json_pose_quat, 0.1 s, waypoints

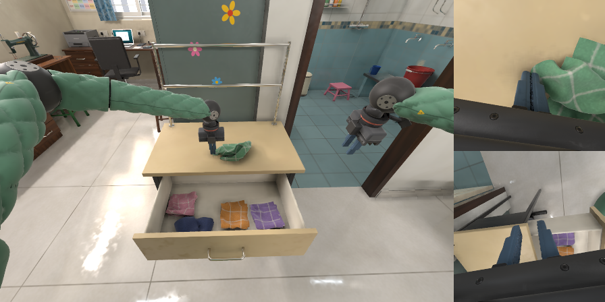R 645 -421 972, 20 1 -98, -98 -3 -20, 25. L 816 65 813, 0 -1 -100, 5 -100 1, 2. Base. Head 0 39. Camera 147 -3 1365, 77 0 -64, 0 -100 0
{"right": {"position": [0.645, -0.421, 0.972], "rotation": [0.072, -0.713, 0.694, -0.070], "gripper": 0.025}, "left": {"position": [0.816, 0.065, 0.813], "rotation": [0.004, 1.000, 0.027, -0.002], "gripper": 0.002}, "base": [0.000, 0.000, 0.000], "head": [0.002, 0.680]}

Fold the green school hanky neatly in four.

{"right": {"position": [0.645, -0.421, 0.971]}, "left": {"position": [0.816, 0.062, 0.811], "rotation": [0.001, 1.000, 0.027, -0.002], "gripper": 0.004}}
